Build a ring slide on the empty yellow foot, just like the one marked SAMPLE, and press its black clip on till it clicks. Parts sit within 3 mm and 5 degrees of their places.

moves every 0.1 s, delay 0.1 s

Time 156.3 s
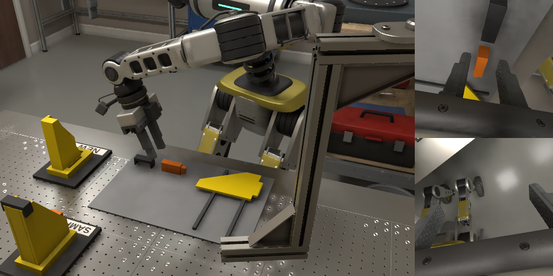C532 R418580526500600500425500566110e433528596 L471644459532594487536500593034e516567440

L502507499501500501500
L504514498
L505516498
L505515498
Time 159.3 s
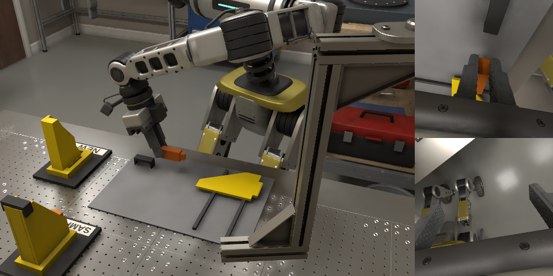C532 R418580526500600500425500566110e432528596 L474644458532594488536500593015e518566438

L491488502503500507500
L485481503504500511500
L481476504506500514500
L479475505507500516500
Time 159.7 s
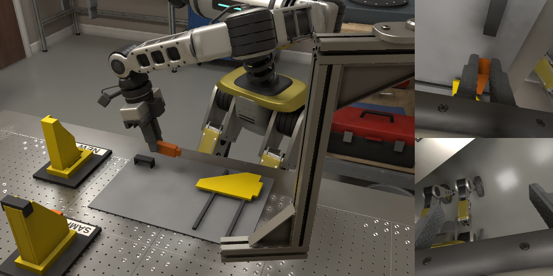C532 R418580526500600500425500566110e432528596 L469638459519598492536500593015e522562435

L479479505506500517500
L479487504506500517500
L479494504507500517500
L480498505507500516500
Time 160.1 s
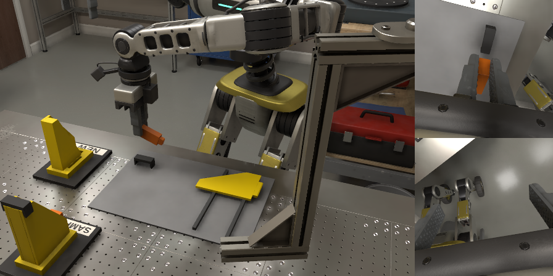C532 R418580526500600500425500566110e432528596 L460630461493600502536500593015e529561431

L480500504506500517500
L480500504506500517500
L480500504507500517500
L480499504507500517500
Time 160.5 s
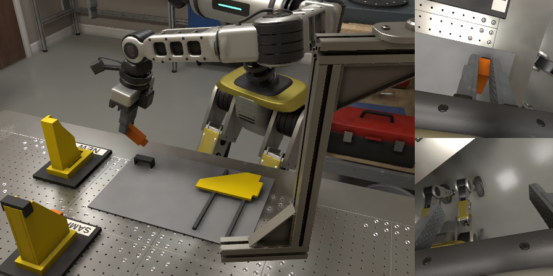C532 R418580526500600500425500566110e432528596 L451630463468594512536500593015e534566427

L480499504507500517500
L481499504507500517500e509513495
L481499504506499517500
L481498504506500517500
